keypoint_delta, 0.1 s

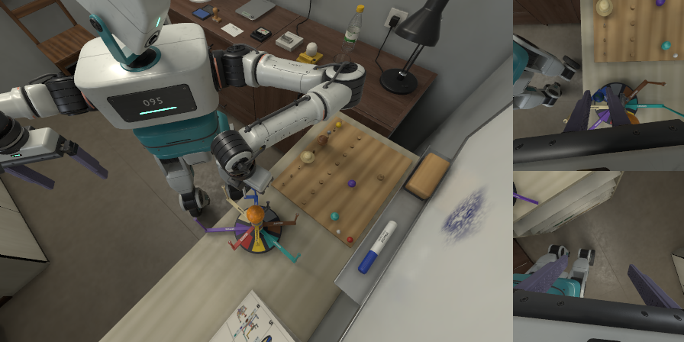R -494 511 262, 0 100 0, -98 0 -19, 128. L -34 610 276, 12 98 17, 81 0 -58, 32. Base. Camera 785, -4 88 47, 100 5 0

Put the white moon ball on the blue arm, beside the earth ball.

R500500500 L500495500 B500500500
